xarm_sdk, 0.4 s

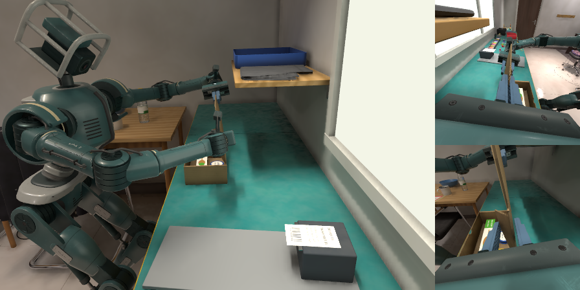R 534 70 164, -12 96 -25, 97 17 19, 30. L 503 229 265, 19 -95 -23, -97 -15 -18, 2. Base. Camera 707 -949 539, -16 92 -36, 99 16 -4
right.set_servo_cartesian([534.4, 70.5, 163.6, 143.6, -71.6, 134.7])
right.set_gripper_position(235)
left.set_servo_cartesian([503.3, 229.2, 265.5, -143.2, -73.0, -116.6])
left.set_gripper_position(16)
base.move(0.0, 0.0, 0.0)

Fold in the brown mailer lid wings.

right.set_servo_cartesian([540.0, 78.4, 164.9, 143.7, -71.6, 134.2])
right.set_gripper_position(92)
left.set_servo_cartesian([504.1, 229.3, 259.6, -144.7, -73.1, -115.2])
left.set_gripper_position(2)
